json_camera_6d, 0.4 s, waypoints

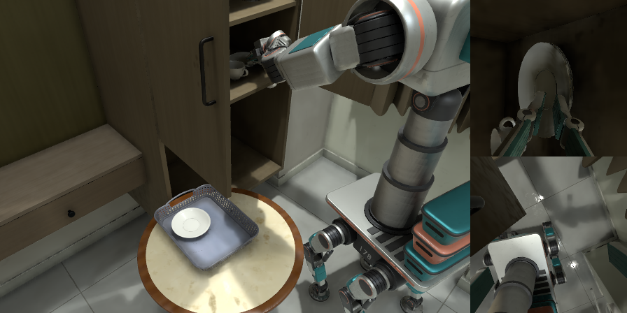R 633 -439 1300, 0 78 63, 88 -30 37, 144. L 69 -447 1667, -39 -1 92, 28 95 13, 14. Camera 1588, 0 -78 -63
{"right": {"position": [0.633, -0.439, 1.300], "rotation": [-0.480, -0.550, 0.684, 0.878, -0.302, 0.372], "gripper": 0.144}, "left": {"position": [0.069, -0.447, 1.667], "rotation": [0.876, -0.305, 0.373, 0.278, 0.952, 0.126], "gripper": 0.014}}

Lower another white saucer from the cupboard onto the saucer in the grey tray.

{"right": {"position": [0.633, -0.439, 1.301], "rotation": [-0.479, -0.550, 0.684, 0.878, -0.302, 0.372], "gripper": 0.144}, "left": {"position": [0.083, -0.445, 1.647], "rotation": [0.876, -0.305, 0.373, 0.249, 0.949, 0.193], "gripper": 0.015}}
